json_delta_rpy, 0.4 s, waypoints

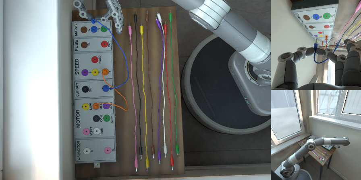R 593 -418 167, 53 58 -62, -78 62 -9, 4, tips 0 -16 159, 30 99 174, 0 11 161, -30 100 174. Base. Camera 614 12 1373, -4 -11 -99, -90 43 -1

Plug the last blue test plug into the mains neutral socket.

{"arm": {"position": {"x": 8.2, "y": -10.7, "z": -53.8}, "rotation": {"roll": 5.6, "pitch": -1.9, "yaw": -1.0}, "grip": 0.00, "thumb": {"thumb_x": 0.0, "thumb_y": 16.5, "thumb_z": -11.0}, "index": {"index_x": 0.0, "index_y": -3.5, "index_z": 1.7}, "middle": {"middle_x": 0.0, "middle_y": -25.0, "middle_z": -18.0}, "ring": {"ring_x": 0.0, "ring_y": -5.2, "ring_z": 2.1}}}
